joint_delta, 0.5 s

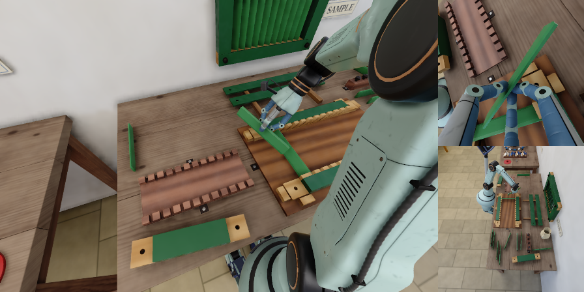R joints 32 9 106 31 78 15, 354 -96 93, -3 52 -85, 49 -73 -47, 4, tips 0 -13 145, 6 5 143, -6 5 144. Torso joints 194. Base. Head -20 54. Camera 45 185 520, 55 -20 -81, -34 -94 0

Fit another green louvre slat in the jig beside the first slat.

R690630389486672544496t500511494i490493494m511492493 B500500500
